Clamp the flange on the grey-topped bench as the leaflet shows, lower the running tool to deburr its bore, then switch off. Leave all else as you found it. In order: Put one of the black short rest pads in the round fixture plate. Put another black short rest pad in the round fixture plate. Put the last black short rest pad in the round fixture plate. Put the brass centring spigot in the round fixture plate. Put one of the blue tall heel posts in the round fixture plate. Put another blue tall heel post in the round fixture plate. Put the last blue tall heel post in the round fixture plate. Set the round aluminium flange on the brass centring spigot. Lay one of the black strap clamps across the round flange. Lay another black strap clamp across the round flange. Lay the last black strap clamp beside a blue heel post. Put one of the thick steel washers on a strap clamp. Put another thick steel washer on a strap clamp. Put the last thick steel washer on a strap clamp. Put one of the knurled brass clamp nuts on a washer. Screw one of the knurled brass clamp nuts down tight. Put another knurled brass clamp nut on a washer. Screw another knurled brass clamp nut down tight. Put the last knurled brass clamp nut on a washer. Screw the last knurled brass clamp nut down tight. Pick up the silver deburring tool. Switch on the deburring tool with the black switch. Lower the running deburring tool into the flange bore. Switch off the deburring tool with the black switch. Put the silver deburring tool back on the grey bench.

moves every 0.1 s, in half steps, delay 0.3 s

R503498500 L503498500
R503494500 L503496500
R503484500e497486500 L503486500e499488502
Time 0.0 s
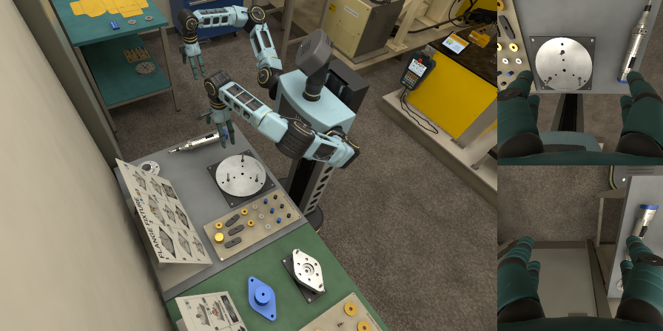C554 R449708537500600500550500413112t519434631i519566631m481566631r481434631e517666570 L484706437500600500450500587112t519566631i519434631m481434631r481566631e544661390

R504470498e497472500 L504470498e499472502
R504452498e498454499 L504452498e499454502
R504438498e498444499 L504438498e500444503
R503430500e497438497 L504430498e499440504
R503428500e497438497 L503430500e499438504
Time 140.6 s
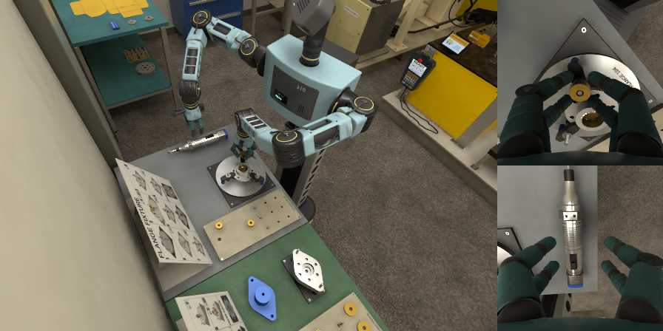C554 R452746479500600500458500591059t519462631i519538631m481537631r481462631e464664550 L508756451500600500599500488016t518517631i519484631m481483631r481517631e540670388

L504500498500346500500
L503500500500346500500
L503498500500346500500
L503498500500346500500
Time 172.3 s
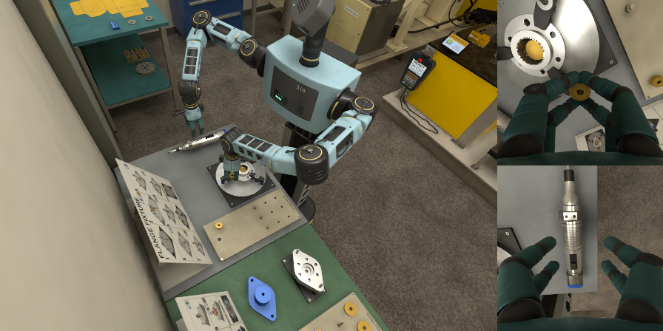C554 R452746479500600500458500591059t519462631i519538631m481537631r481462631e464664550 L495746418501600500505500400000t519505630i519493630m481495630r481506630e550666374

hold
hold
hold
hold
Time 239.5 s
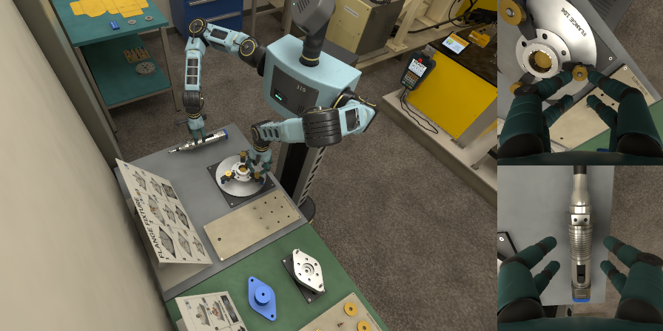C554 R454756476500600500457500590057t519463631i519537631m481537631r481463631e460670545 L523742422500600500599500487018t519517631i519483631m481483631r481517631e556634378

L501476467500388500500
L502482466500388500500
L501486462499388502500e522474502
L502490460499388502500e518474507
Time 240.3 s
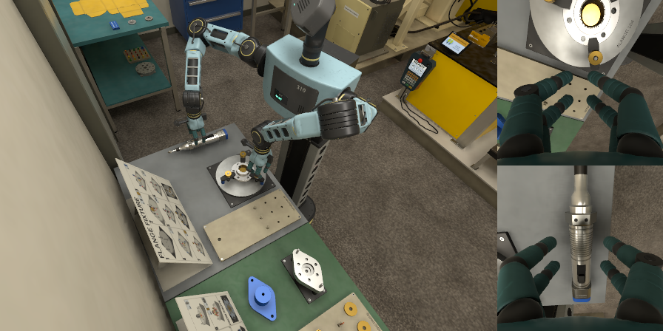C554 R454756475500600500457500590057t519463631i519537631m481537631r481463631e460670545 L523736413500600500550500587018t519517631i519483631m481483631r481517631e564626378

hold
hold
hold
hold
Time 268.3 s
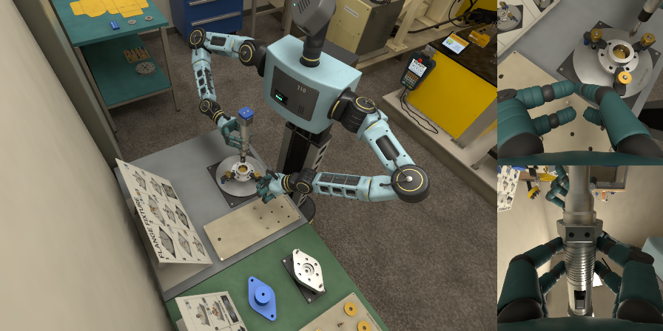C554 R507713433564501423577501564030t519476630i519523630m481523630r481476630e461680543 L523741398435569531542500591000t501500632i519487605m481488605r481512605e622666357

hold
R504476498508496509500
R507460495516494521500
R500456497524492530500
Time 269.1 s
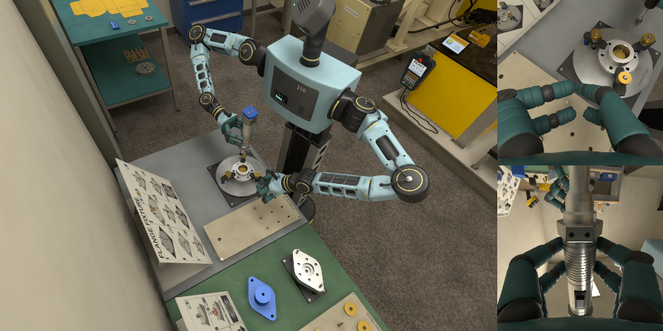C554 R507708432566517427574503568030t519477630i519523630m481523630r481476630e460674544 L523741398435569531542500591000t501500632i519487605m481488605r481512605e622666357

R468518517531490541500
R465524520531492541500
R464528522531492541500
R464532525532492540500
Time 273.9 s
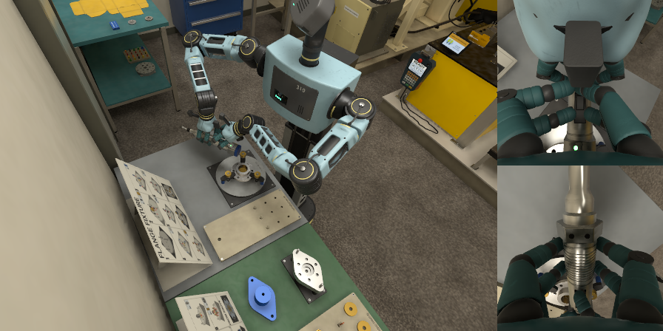C554 R469743461499600500543500590030t518477630i519523630m481523630r481476630e455678535 L480735456435569531542500591000t501500632i519487605m481488605r481512605e556687374

L518498494
L508482499t500499500
L502466501
L500466503
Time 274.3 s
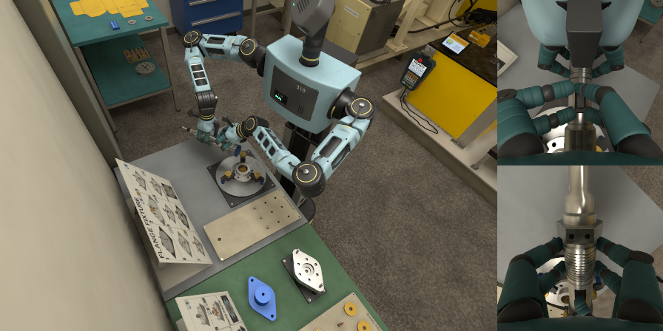C554 R469743461499600500543500590030t518477630i519523630m481524630r481476630e455678535 L483735454435569531542500591000t501500632i519487605m481488605r481512605e558687372

L500476503
hold
hold
hold
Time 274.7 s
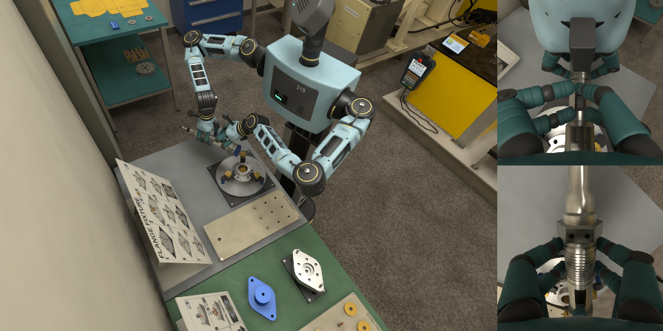C554 R469743461499600500543500590030t518477630i519523630m481524630r481476630e455678535 L483731454435569531542500591000t501499632i519487605m481488605r481512605e557685372

Rr500536480
hold
hold
R490502512498480496500 L515496476
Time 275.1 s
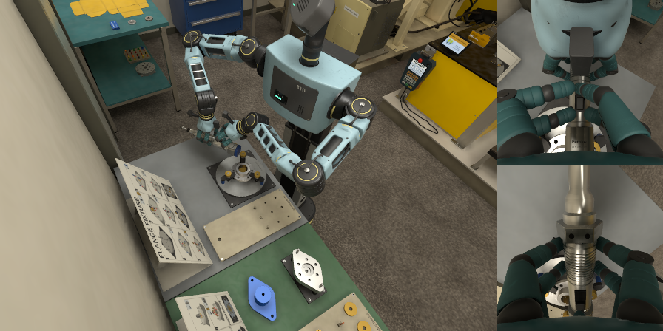C554 R469743461499600500543500590030t518477630i519523630m481524630r481476630e455678535 L483731454435569531542500591000t501499632i519487605m481488605r481512605e557684372

R475508526498460496500 L525494451
R461510541499438494500 L535492430e558474449
R454506550499426494500 L539490421
R448504553499418494500 L541490419
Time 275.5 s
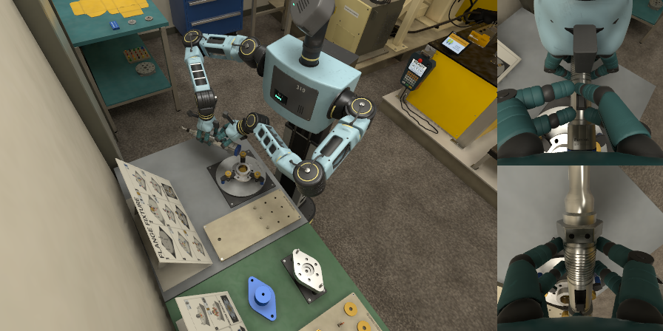C554 R468744462500600500536500593030t518477630i519523630m481524630r481476630e456677536 L484731452435569531542500591000t501499632i519487605m481488605r481512605e559684370

R447506555497414495500 L541490419
R449516552497412495500 L541492419
R455530545498416496500 L539492421
R469558531500436497500 L530494442
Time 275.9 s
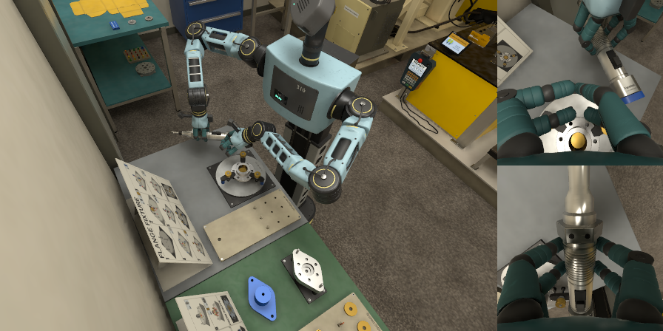C554 R460746470502600500496500600030t518477630i519523630m481524630r481476630e459671543 L489729440435569531542500591000t501499632i519487605m481488605r481512605e570680362

R485584518500460497500
R496594507
R502590504 L504498495
R506572502501498498500
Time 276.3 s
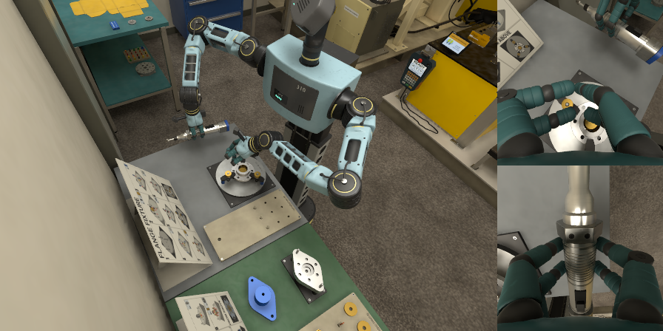C554 R454754475504600500460501591030t518477630i519523630m481524630r481476630e460670545 L494728430435569531542500591000t501499632i519487605m481488605r481512605e580676357

R506552502
R507530501
R506512499
hold
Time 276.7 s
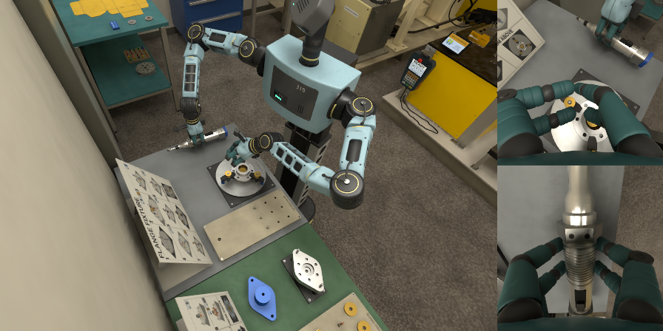C554 R453767476504600500457502590030t518477630i519523630m481524630r481476630e459675542 L494728429435569531542500591000t501499632i519487605m481488605r481512605e581676357

hold
hold
R503500500503500500500t500518494i500473489m500471487r500530485
Rt500507498i500489497m500488496r500512496
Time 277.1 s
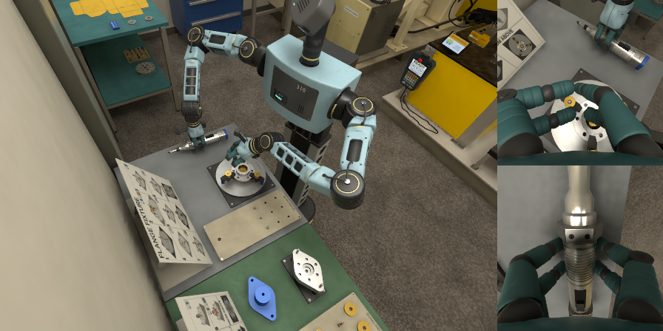C554 R454769476504600500457501590030t518477630i519523630m481524630r481476630e459676542 L494728429435569531542500591000t501499632i519487605m481488605r481512605e581676357

Rt500499500i500501500m500501500r500499500
Rt500497500i500503500m500503500r500497500
Rt500495500i500505500m500505500r500495500
Rt500489500i500511500m500511500r500489500
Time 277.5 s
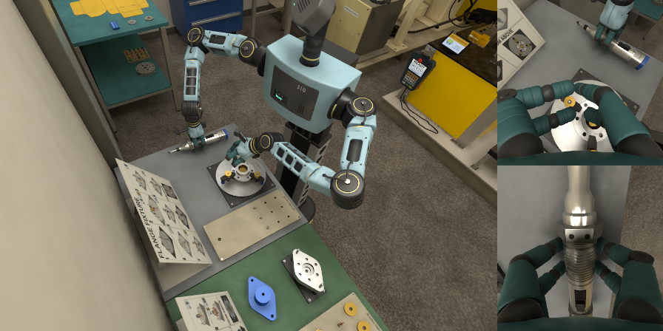C554 R454769476504600501457500590032t518476630i519524630m481525630r481475630e459677541 L494728429435569531542500591000t501499632i519487605m481488605r481512605e581676357

Rt500490500
Ri500507501m500507501
Rr500497501
hold
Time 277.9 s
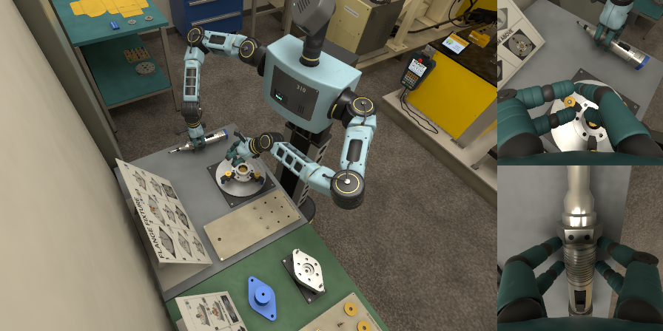C554 R453769476504600502457500590050t518466631i519533630m481533630r481467631e459677541 L494728429435569531542500591000t501499632i519487605m481488605r481512605e581676357

R503494500
R503472500
R503444500
R502420501
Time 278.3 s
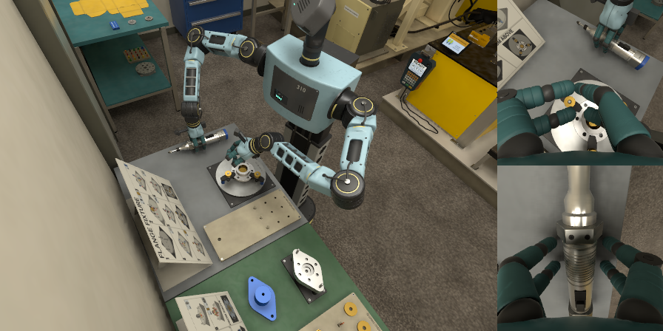C554 R454769476504600502457500590056t518464631i519536631m481536631r481464631e459677541 L494728429435569531542500591000t501499632i519487605m481488605r481512605e581676357

R502406501
R503402503500500500500
R503400500
R503400500
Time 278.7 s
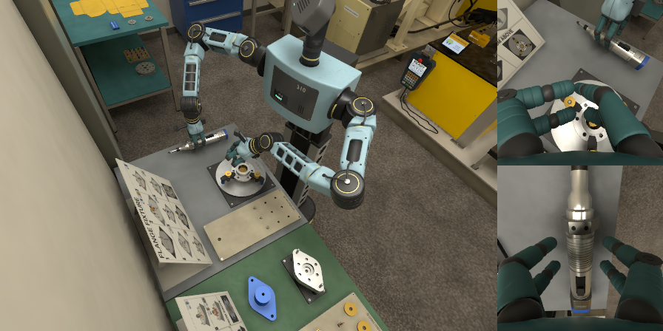C554 R453760476504600501457501590056t518464631i519536631m481536631r481464631e460672544 L494728429435569531543500591000t501499632i519487605m481488605r481512605e581676357

R503404500
R503428503
R503456503
hold
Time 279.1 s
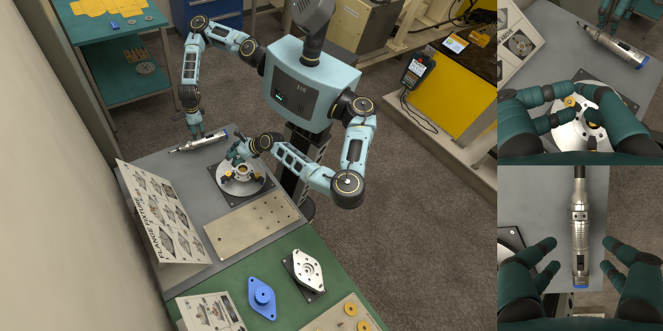C554 R453745475504600501457501590056t518464631i519536631m481536631r481464631e462666547 L494728429435569531542500591000t501499632i519487605m481488605r481512605e581676357

R503492500
hold
hold
hold
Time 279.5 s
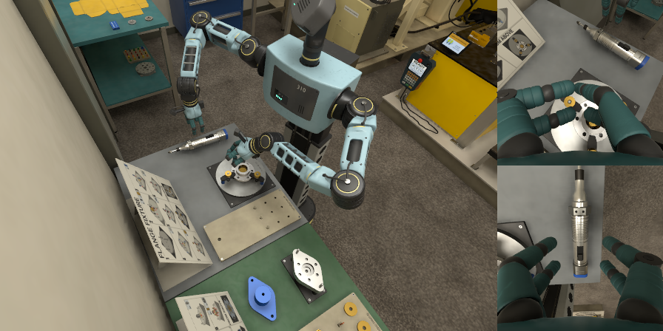C554 R453739476504600501457501590056t518464631i519536631m481536631r481464631e462665548 L494728429435569531542500591000t501499632i519487605m481488605r481512605e581676357

Lt500502500i500500501m500499501r500501501
Lt503514504i500493511m500492511r500508511
Lt509535506i500475524m500474524r500526524
Lt513553502i500456525m500456525r500544525
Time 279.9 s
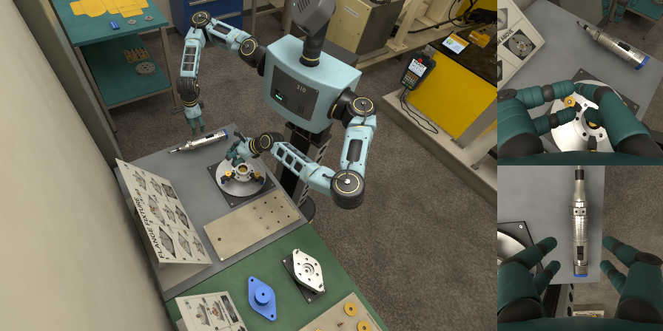C554 R453739476504600501457501590056t518464631i519536631m481536631r481464631e462665548 L494728429435569531542500591000t501499632i519487605m481488605r481512605e581676357

Lt514551496i500454516m500454516r500546516
Lt508534493
Lt505519494i500482499m500482499r500518499
Li500493499m500493499r500507499
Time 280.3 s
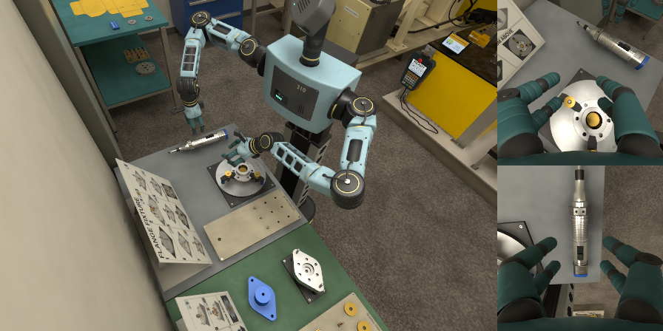C554 R453739476504600501457501590056t518464631i519536631m481536631r481464631e462665548 L494728429435569531542500591080t513547637i519452632m481452631r481548631e581676357

Lt502504499
hold
hold
hold
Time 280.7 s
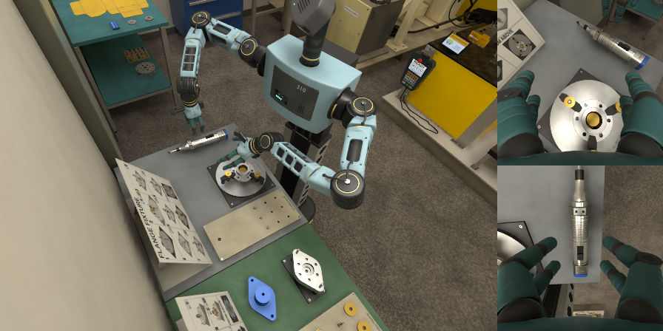C554 R453739476504600501457501590056t518464631i519536631m481536631r481464631e462665548 L494728429435569531542500591112t518566631i519434631m481434631r481566631e581676357

hold
hold
hold
hold
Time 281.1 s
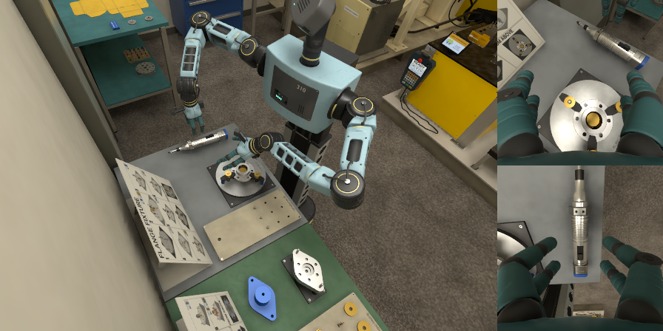C554 R453739476504600501457501590056t518464631i519536631m481536631r481464631e462665548 L494728429435569531542500591112t519566631i519434631m481434631r481566631e581676357

hold
hold
hold
hold
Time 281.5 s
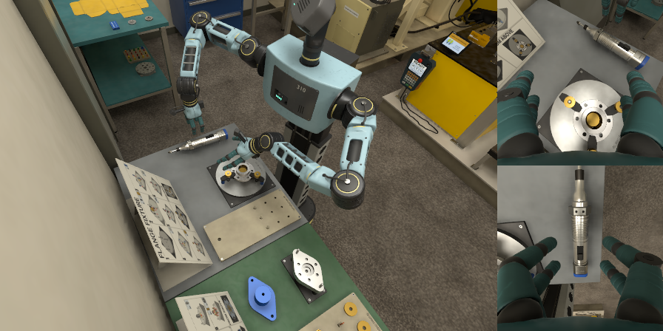C554 R453739476504600501457501590056t518464631i519536631m481536631r481464631e462665548 L494728429435569531542500591112t519566631i519434631m481434631r481566631e581676357

hold
hold
hold
hold
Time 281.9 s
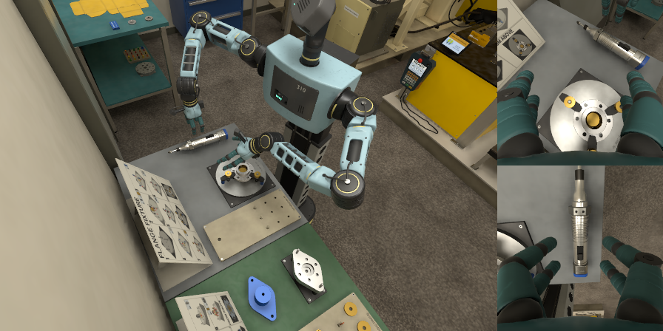C554 R453739476504600501457501590056t518464631i519536631m481536631r481464631e462665548 L494728429435569531542500591112t519566631i519434631m481434631r481566631e581676357

hold
hold
hold
hold
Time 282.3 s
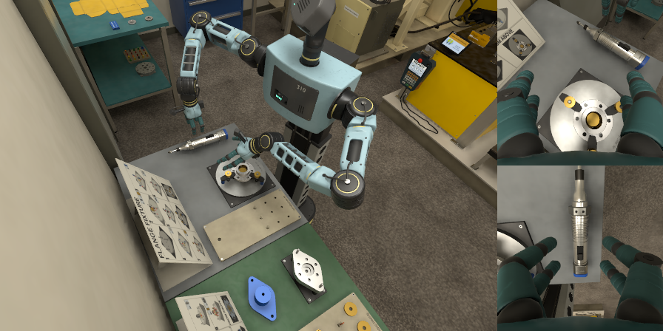C554 R453739476504600501457501590056t518464631i519536631m481536631r481464631e462665548 L494728429435569531542500591112t519566631i519434631m481434631r481566631e581676357

hold
hold
hold
hold
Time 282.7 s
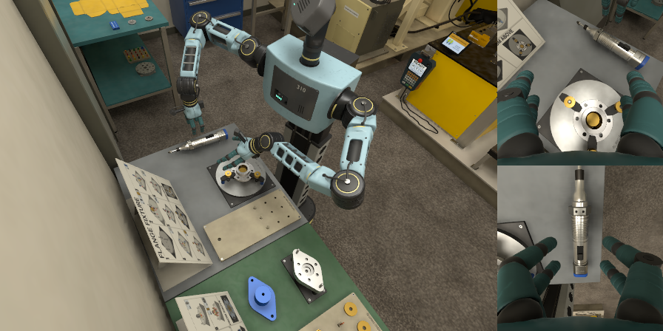C554 R453739476504600501457501590056t518464631i519536631m481536631r481464631e462665548 L494728429435569531542500591112t519566631i519434631m481434631r481566631e581676357

done
